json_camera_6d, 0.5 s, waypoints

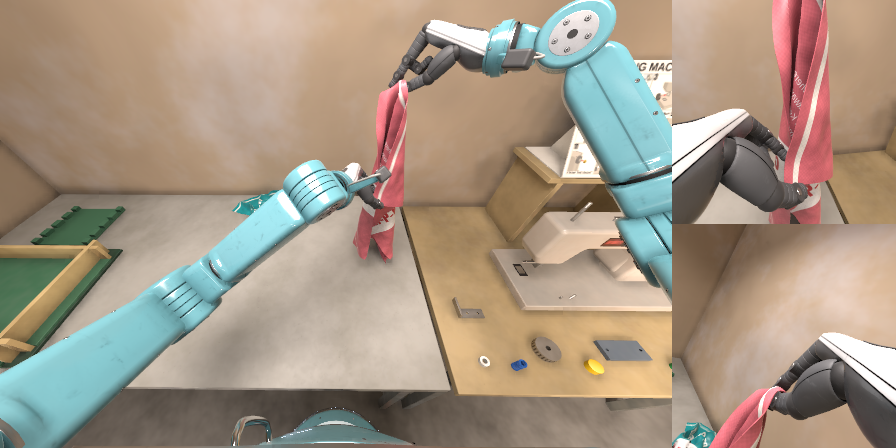R 113 -254 408, -63 34 70, -45 -89 2, 0, tips 15 37 125, 18 52 126, 6 45 63. L 88 -62 500, 65 36 67, 19 77 -61, 20, tips 15 -22 124, 15 -72 125, 6 -44 74. Base. Head 0 46. Camera 609, 0 -70 -72
{"right": {"position": [0.113, -0.254, 0.408], "rotation": [-0.629, 0.300, -0.718, -0.450, -0.893, 0.021], "gripper": 0.000, "thumb": [0.015, 0.037, 0.125], "index": [0.018, 0.052, 0.126], "middle": [0.006, 0.045, 0.063]}, "left": {"position": [0.088, -0.062, 0.500], "rotation": [0.734, -0.523, -0.433, 0.193, 0.772, -0.606], "gripper": 0.020, "thumb": [0.015, -0.022, 0.124], "index": [0.015, -0.072, 0.125], "middle": [0.006, -0.044, 0.074]}, "base": [0.000, 0.000, 0.000], "head": [0.002, 0.801]}

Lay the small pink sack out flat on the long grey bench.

{"right": {"position": [0.113, -0.254, 0.408], "rotation": [-0.629, 0.300, -0.718, -0.450, -0.893, 0.021], "gripper": 0.000, "thumb": [0.016, 0.053, 0.120], "index": [0.019, 0.037, 0.120], "middle": [0.006, 0.045, 0.063]}, "left": {"position": [0.088, -0.062, 0.500], "rotation": [0.734, -0.523, -0.433, 0.193, 0.772, -0.606], "gripper": 0.008, "thumb": [0.015, -0.030, 0.124], "index": [0.015, -0.062, 0.126], "middle": [0.006, -0.044, 0.073]}, "base": [0.000, 0.000, 0.000], "head": [0.005, 0.800]}
